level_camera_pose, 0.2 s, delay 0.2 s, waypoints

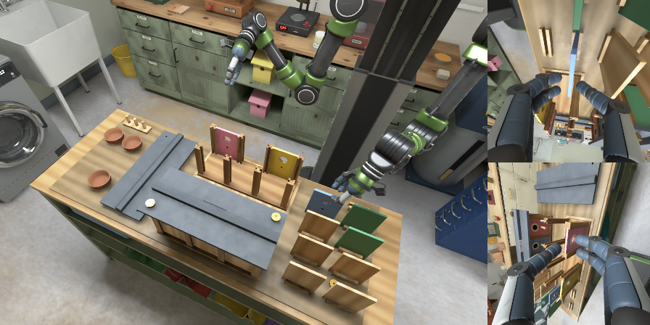R -33 608 873, -36 78 -50, 14 58 80, 21, tips 0 -20 145, 12 19 147, -12 19 147. L 335 742 475, -27 93 24, -44 10 -89, 22, tips 0 20 145, 12 -19 146, -12 -19 146. Base. Camera 936, 3 78 62, 100 -4 0
R492652468464578450514558580021t500500500i500500500m500500500 L584686369473593524456510411022t500500500i500500500m500500500 B500500500

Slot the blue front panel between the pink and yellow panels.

L584687369473593524456510411022m500499500
